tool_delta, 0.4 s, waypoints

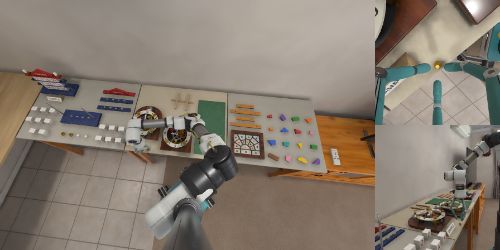R -317 1178 303, 0 100 0, 21 0 -98, 28, tips 0 -20 199, 18 10 200, -17 10 199. Base. Head -39 67. Camera 1230, 0 92 39, 100 0 0

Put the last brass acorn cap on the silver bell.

R501500540500500500501t500500500i500500499m500500500 B500500500
